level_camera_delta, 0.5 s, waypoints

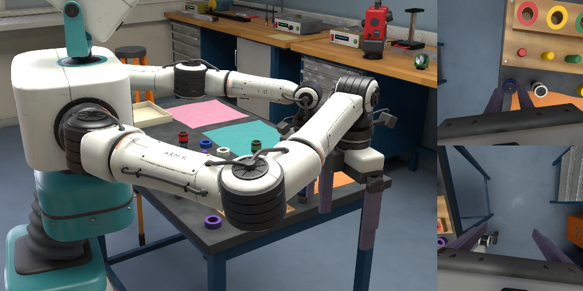R 232 513 829, 0 100 0, 35 0 -94, 128. L 211 620 1171, 0 100 0, -73 0 68, 31. Base. Camera 628, -1 39 92, 100 2 0

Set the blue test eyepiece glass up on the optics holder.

R500500500 L498438501500500500494
